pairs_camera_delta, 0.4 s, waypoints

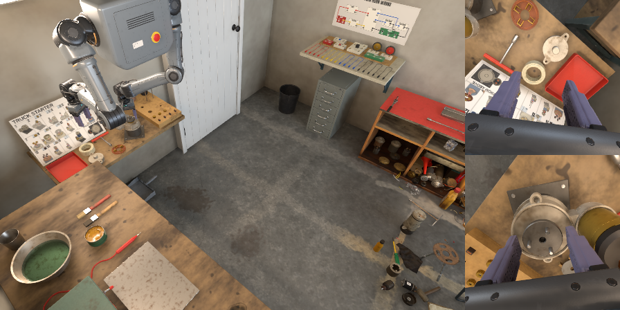R -656 -240 1808, -2 70 71, -96 18 -20, 64. L -810 -189 1552, -1 69 72, -23 70 -68, 60. Base. Camera 1266, 1 -70 -72

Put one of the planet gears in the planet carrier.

R: position x=+10 y=-31 z=-16 rotation rx=+0.1 ry=-1.2 rz=-1.0 grip=-28 | L: position x=+0 y=+0 z=+0 | base forward=+0 left=+0 turn_left=+0.0
